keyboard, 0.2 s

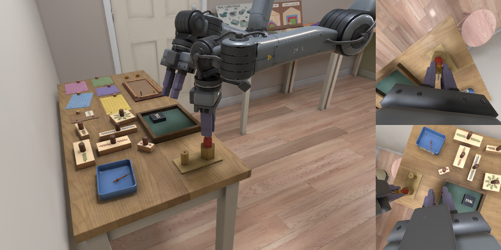R -61 300 706, -31 87 -38, -82 -4 58, 22. L 45 364 602, 0 100 0, -32 0 -95, 17. Base. Camera 463, -1 50 87, 100 3 0

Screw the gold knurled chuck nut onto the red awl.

L> e24 x17
